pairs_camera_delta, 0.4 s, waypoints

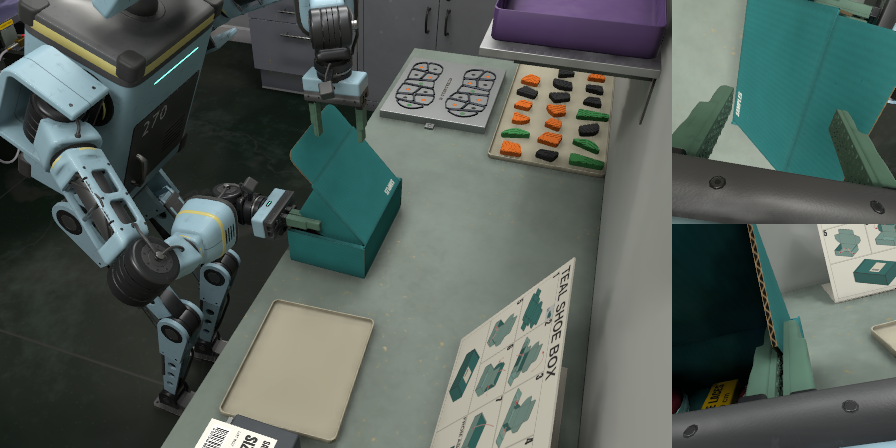R -39 -2 1289, 92 20 -33, -38 62 -69, 2. L 7 -178 1219, 8 77 63, -93 -18 33, 78. Base. Camera 1751, -3 -76 -65

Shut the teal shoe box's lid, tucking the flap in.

R: position x=+1 y=+0 z=+0 rotation rx=+0.6 ry=-0.2 rz=+0.2 grip=-2 | L: position x=-12 y=+5 z=+10 rotation rx=-0.1 ry=+0.0 rz=-0.2 | base forward=+0 left=+0 turn_left=+0.0
